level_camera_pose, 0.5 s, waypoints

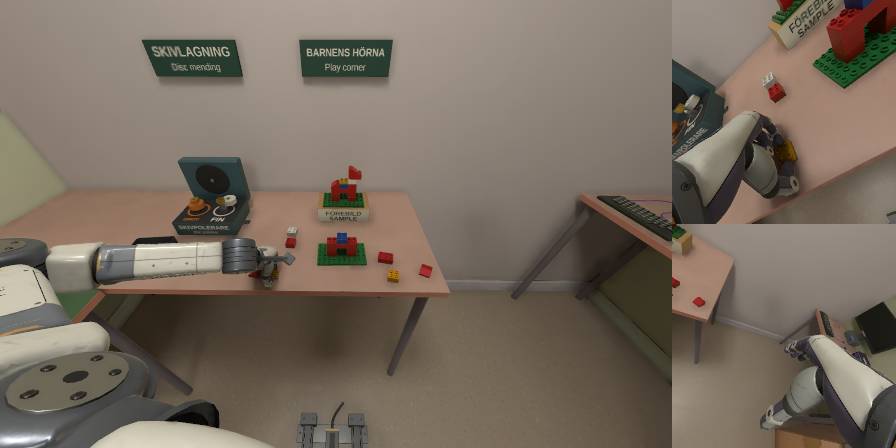R 488 231 85, 0 100 0, 40 0 92, 96, tips 15 -12 123, 21 106 124, 4 106 125, -13 107 122, -28 104 102. L -193 557 437, 0 100 0, -2 0 -100, 17, tips 17 -23 107, 18 -65 108, 6 -43 65, -10 -41 57, -21 -40 52. Base. Head 23 39. Camera 554, 0 63 78, 100 0 0
R622558271500600500540500592096t500500500i500500500m500500500r500500500l500500500 L452639359500600500498500400017t500500500i500500500m500500500r500500500l500500500 B500500500 E500500

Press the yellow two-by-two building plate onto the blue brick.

L462628363500600500498500400002t498497498i501507497m500499498l500498498
